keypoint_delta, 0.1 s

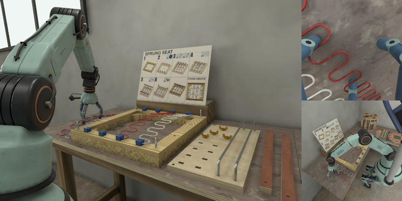R -361 267 1022, -17 98 12, 9 -10 99, 106, tips 0 -66 146, 48 27 147, -52 33 146. Base. Camera 283, -1 18 98, 100 4 0

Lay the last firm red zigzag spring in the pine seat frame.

R500493500501499515499501486t500506500i500500500m506493501 B500500500
